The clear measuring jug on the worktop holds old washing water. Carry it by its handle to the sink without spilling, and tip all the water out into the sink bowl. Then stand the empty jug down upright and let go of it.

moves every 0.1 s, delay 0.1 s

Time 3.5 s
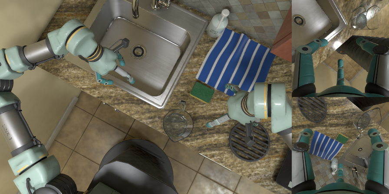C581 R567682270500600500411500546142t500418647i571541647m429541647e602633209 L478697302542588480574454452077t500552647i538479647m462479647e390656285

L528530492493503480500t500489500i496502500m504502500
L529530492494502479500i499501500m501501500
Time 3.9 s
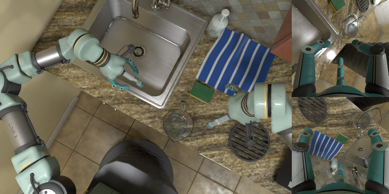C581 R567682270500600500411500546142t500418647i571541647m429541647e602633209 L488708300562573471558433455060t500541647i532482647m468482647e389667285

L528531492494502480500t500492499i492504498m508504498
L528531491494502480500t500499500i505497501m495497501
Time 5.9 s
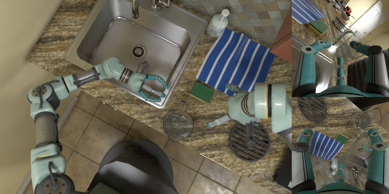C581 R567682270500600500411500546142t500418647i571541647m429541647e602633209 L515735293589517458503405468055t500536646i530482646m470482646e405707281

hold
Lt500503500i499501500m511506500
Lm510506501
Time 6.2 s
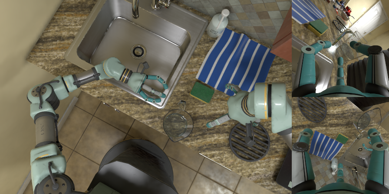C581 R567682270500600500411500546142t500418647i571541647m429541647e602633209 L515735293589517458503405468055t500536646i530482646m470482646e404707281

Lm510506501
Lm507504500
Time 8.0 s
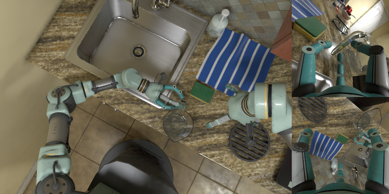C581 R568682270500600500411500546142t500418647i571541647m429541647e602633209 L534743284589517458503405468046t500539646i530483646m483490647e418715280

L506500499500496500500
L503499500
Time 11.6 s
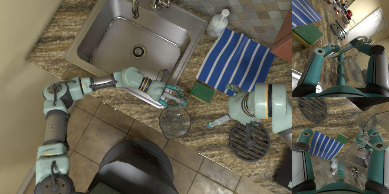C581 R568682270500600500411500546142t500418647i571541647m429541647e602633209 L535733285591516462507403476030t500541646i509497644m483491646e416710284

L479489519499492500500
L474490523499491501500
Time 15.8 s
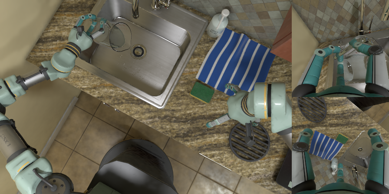C581 R567682270500600500411500546142t500418647i571541647m429541647e602633209 L447714365542521588589475463029t500539646i506495643m482490647e371680268

L512496492507500511500m508499497
L513497491507500512500t500498500m512497497
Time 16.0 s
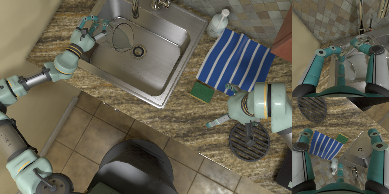C581 R567682270500600500411500546142t500418647i571541647m429541647e602633209 L449713364541521589591483462029t500542647i504497642m479493647e372680269

L513497491507500512500t500495500m515494497
L513497491507500511500
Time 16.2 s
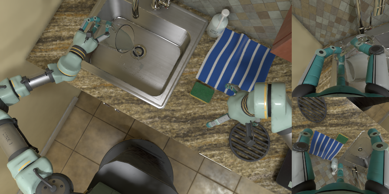C581 R567682270500600500411500546142t500418647i571541647m429541647e602633209 L451713362539520590592492461030t500542647i504497642m480493646e373681270

L514497490507500511500
L514496490507500511500t500499499m502500499
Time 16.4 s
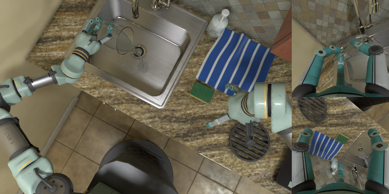C581 R567682270500600500411500546142t500418647i571541647m429541647e602633209 L453713361538519591592501461029t500540647i505496643m482491647e374682271

L515494490506500511500t500499498m504500499
L516493489506500511500m506500498
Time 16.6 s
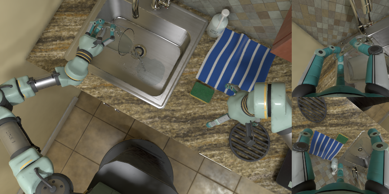C581 R567682270500600500411500546142t500418647i571541647m429541647e602633209 L456713360536517592592509462029t500540647i505496643m481491647e375683272

L517493488507500512500t500497498m511497497
L518492488508500513500t500496499m515495496
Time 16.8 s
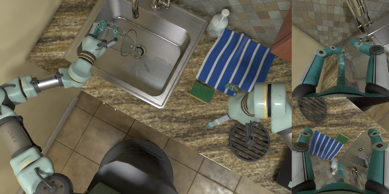C581 R567682270500600500411500546142t500418647i571541647m429541647e602633209 L459712358535516592591517462029t500540646i503497642m479493647e377683274

L521491487508500513500t500495500m518493495e517502513
L523490486508500514500e520494517
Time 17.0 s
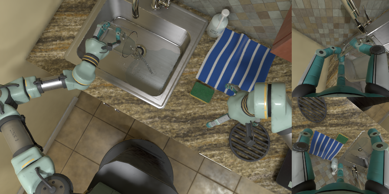C581 R567682270500600500411500546142t500418647i571541647m429541647e602633209 L462711356534515593589527463028t500540645i504497642m480492647e379684275

L525489484508500515500e524486521
R501499498 L525490484509500516500e526484522
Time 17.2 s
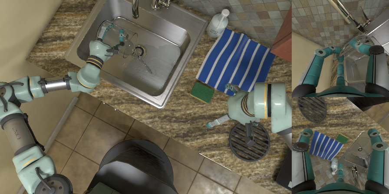C581 R567682270500600500411500546142t500418647i571541647m429541647e602633209 L466710354533513594586536465028t500539646i505496643m482490647e382684277

L524491485509500515500e529484522
L520494487507500513500e526488518
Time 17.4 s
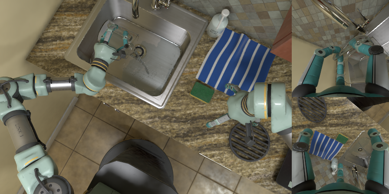C581 R567682270500600500411500546142t500418647i571541647m429541647e602633209 L470708352532511594582546467028t500538646i506496643m482490647e386681281

L515495490506500510500e522490514
L508497493
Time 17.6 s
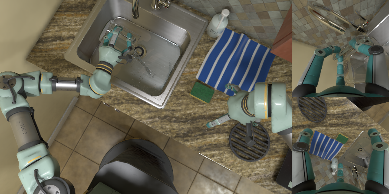C581 R568682270500600500411500546142t500418647i571541647m429541647e602633209 L474707349531509595578555470028t500538646i506496643m482490647e391678285

hold
hold
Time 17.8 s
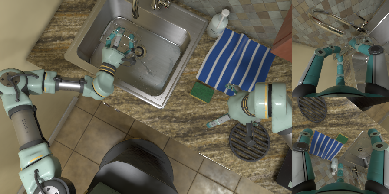C581 R568682270500600500411500546142t500418647i571541647m429541647e602633209 L476707348531508595575560471028t500538646i506496643m482490647e393677286

L500499498500500501500
hold
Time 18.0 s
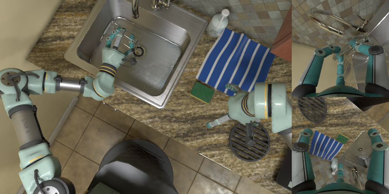C581 R567682270500600500411500546142t500418647i571541647m429541647e602633209 L476707348530508595575560471028t500538646i506496643m482490647e393677286

L501498499
hold
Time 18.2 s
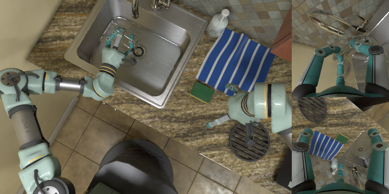C581 R567682270500600500411500546142t500418647i571541647m429541647e602633209 L476707348530508595575560471028t500538646i506496643m482490647e393677286

hold
hold
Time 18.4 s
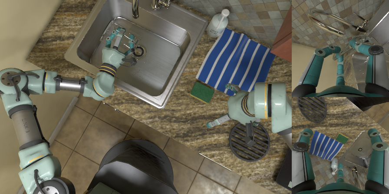C581 R567682270500600500411500546142t500418647i571541647m429541647e602633209 L476707348530508595574560471028t500538646i506496643m482490647e393676286

hold
hold
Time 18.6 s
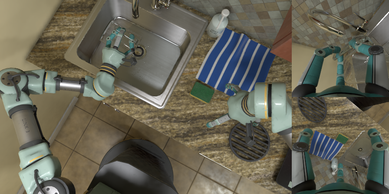C581 R567682270500600500411500546142t500418647i571541647m429541647e602633209 L476707348530508595574560471028t500538646i506496643m482490647e393676286

hold
hold
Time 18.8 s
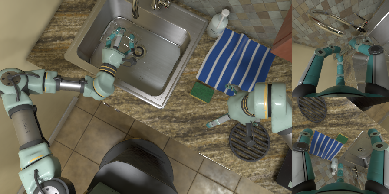C581 R567682270500600500411500546142t500418647i571541647m429541647e602633209 L476707348530508595574560471028t500538646i506496643m482490647e393676286

hold
L498497499500500499500
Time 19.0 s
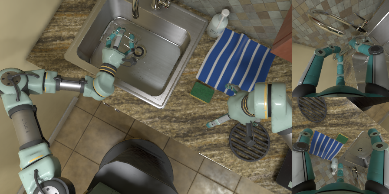C581 R567682270500600500411500546142t500418647i571541647m429541647e602633209 L476707348530508595574560471028t500538646i506496643m482490647e393676286

L495496501499500497500e499495500
L490494504497500494500e496488499
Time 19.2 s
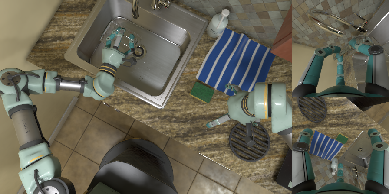C581 R567682270500600500411500546142t500418647i571541647m429541647e602633209 L476707348530508595575560471028t500538646i506496643m482490647e393676286

L485493507495500490500
L479493510492500487500
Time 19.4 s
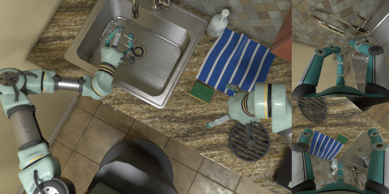C581 R567682270500600500411500546142t500418647i571541647m429541647e602633209 L475706349531508595577557470028t500538646i506496643m482490647e392675286

L474494512490500484500
L472495514490500482500
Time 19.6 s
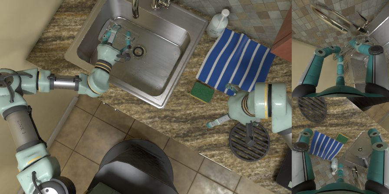C581 R567682270500600500411500546142t500418647i571541647m429541647e602633209 L471706351531510594581549468028t500538646i506496643m482490647e389673284

L472496514490500482500
L474496514489500482500
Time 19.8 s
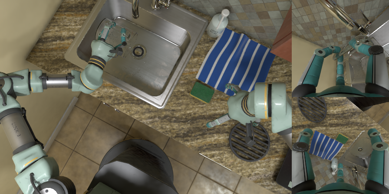C581 R567682270500600500411500546142t500418647i571541647m429541647e602633209 L466705354532513594586538465028t500538646i506496643m483490647e384671281

L475496513489501482500
L479496509489502481500
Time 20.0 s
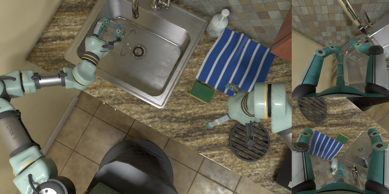C581 R567682270500600500411500546142t500418647i571541647m429541647e602633209 L461705357534515593589525463028t500538646i506496643m483490647e380670278

L483496505489503481500
L489497501489505482500
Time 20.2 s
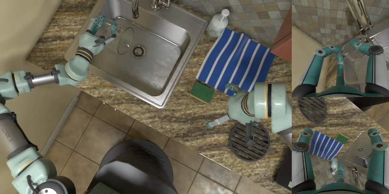C581 R567682270500600500411500546142t500418647i571541647m429541647e602633209 L457705359537517591591511461028t500538646i506495643m483489647e376670275

L494497497489507482500
L500499493489509483500
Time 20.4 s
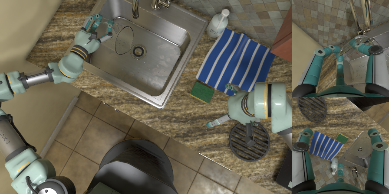C581 R567682270500600500411500546142t500418647i571541647m429541647e602633209 L455704360542519589591498458028t500538646i507495643m483489647e373669272

L506500490488511484500
L512502488488512486500
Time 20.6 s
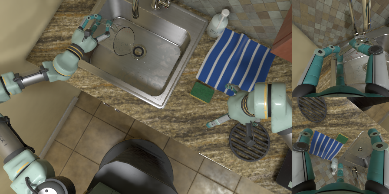C581 R567682270500600500411500546142t500418647i571541647m429541647e602633209 L454704359548520585587484454028t500538646i507495644m483489647e371669270

L516502485488513486500
L522504483488514487500
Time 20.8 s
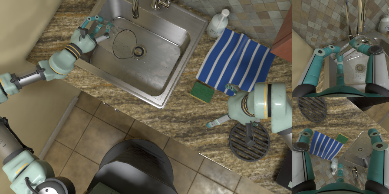C581 R567682270500600500411500546142t500418647i571541647m429541647e602633209 L456705357557521580582473449028t500538646i507495644m484489647e370669269

L526505481488514488500
L530506479488515489500
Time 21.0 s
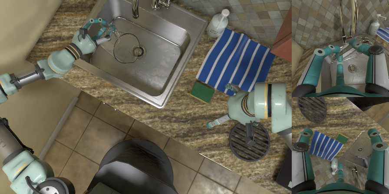C581 R567682270500600500411500546142t500418647i571541647m429541647e602633209 L460706354565522573575462445028t500538646i507495644m484489647e370671269

L531507478488515489500
L532508477487515490500
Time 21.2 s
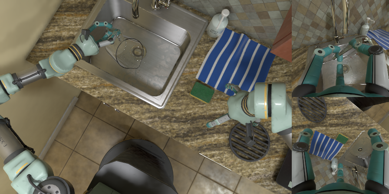C581 R567682270500600500411500546142t500418647i571541647m429541647e602633209 L466708350573522565566453442028t500538646i507495644m484489647e371673269

L534510476486515491500
L535509475486515491500
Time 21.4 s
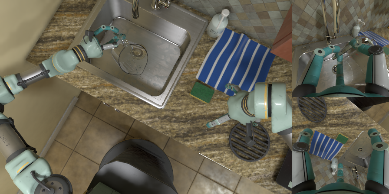C581 R567682270500600500411500546142t500418647i571541647m429541647e602633209 L472710346580522556557444440028t500538646i507495644m484489647e372678270

L537511472485515491500
L538512471485515492500
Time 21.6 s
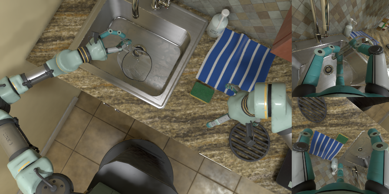C581 R567682270500600500411500546142t500418647i571541647m429541647e602633209 L478712342586522546548436440028t500538646i508495644m484489647e374683271

L540513469484515493500t500502501m498503500
L541513467484515494500t500504501m497504499
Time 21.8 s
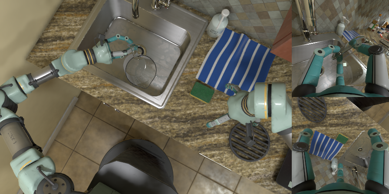C581 R567682270500600500411500546142t500418647i571541647m429541647e602633209 L485714336591522535539428443028t500538646i508495644m485488647e377688272

L541515465484515495500t500504501m497505499
L541515463484515496500m502502498
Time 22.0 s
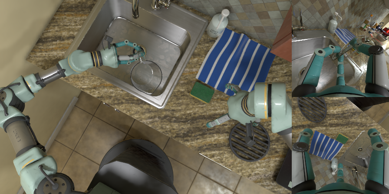C581 R567682270500600500411500546142t500418647i571541647m429541647e602633209 L493717331595521524531421447029t500540647i505497643m481492647e381692274

L541516461484515497500t500498500m507499499
L542515459485515497500t500495498m512495498
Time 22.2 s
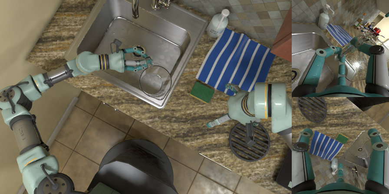C581 R567682270500600500411500546142t500418647i571541647m429541647e602633209 L500720324597520513524415453030t500543647i503498642m478494647e386695276

L543515457486515498500
L543512456488516499500
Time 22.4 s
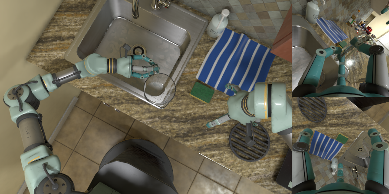C581 R567682270500600500411500546142t500418647i571541647m429541647e602633209 L508724317598519502518410459029t500541647i504498642m480493647e391699278

L543510456490516500500t500499501m505497500
L541506458494516500500t500498501m506497499
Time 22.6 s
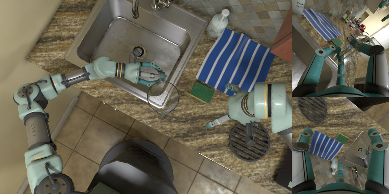C581 R567682270500600500411500546142t500418647i571541647m429541647e602633209 L516726308598517490513407465028t500540646i505497643m482491647e397702280

L539504461496515501500t500498501m508496498
L534506467499513501500t500497500m510496497
